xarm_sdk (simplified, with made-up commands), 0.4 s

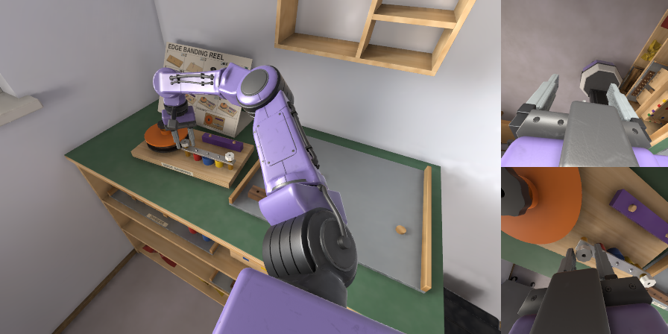R 537 -578 887, 0 0 -100, -77 -63 0, 38. L 428 276 949, 0 0 -100, 0 -100 0, 94. Base. Head -67 44. Camera 82 -75 1392, 28 -66 -70, -92 -39 0
right.set_servo_cartesian([536.7, -577.9, 886.8, 179.9, -0.2, -50.8])
right.set_gripper_position(339)
left.set_servo_cartesian([428.4, 276.0, 949.2, 180.0, 0.0, 0.0])
left.set_gripper_position(850)
base.move(0.0, 0.0, 0.0)
head.move(-66.9, 44.2)

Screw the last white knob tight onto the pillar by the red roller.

right.set_servo_cartesian([537.3, -579.9, 886.6, 179.9, 0.0, 10.0])
left.set_servo_cartesian([428.4, 275.9, 949.2, 180.0, -0.1, 0.0])
head.move(-66.8, 44.2)
